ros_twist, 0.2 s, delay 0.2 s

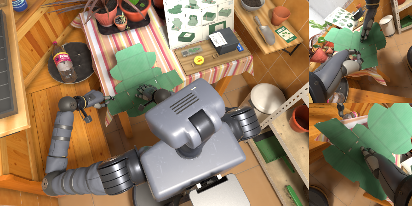R 423 -14 759, -8 -2 -100, 98 19 -8, 30, tips 55 104 75, 27 143 97, 4 153 102, -18 145 98, -39 121 88. L 471 218 817, 4 -11 -99, -39 91 -12, 0, tips 33 -80 95, 29 -110 121, 6 -40 65, -10 -38 59, -22 -36 57. Base. Camera -84 161 1880, 40 -16 -90, -38 -93 0

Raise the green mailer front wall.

right_twist: {linear: {x: 0.000, y: -0.001, z: -0.002}, angular: {x: 0.00, y: 0.00, z: 0.00}}
right_gripper: {position: 0.015}
right_thumb: {thumb_x: 0.000, thumb_y: 0.000, thumb_z: 0.000}
right_index: {index_x: 0.000, index_y: 0.000, index_z: 0.000}
right_middle: {middle_x: 0.000, middle_y: 0.000, middle_z: 0.000}
right_ring: {ring_x: 0.000, ring_y: 0.000, ring_z: 0.000}
right_little: {little_x: 0.000, little_y: 0.000, little_z: 0.000}
left_twist: {linear: {x: 0.049, y: -0.197, z: 0.008}, angular: {x: 0.56, y: 0.22, z: 0.11}}
left_gripper: {position: 0.000}
left_thumb: {thumb_x: 0.000, thumb_y: 0.000, thumb_z: 0.000}
left_index: {index_x: 0.000, index_y: 0.000, index_z: 0.000}
left_middle: {middle_x: 0.000, middle_y: 0.000, middle_z: 0.000}
left_ring: {ring_x: 0.000, ring_y: 0.000, ring_z: 0.000}
left_little: {little_x: -0.001, little_y: -0.005, little_z: 0.000}
cmd_vel: {linear: {x: 0.000, y: 0.000}, angular: {z: 0.00}}
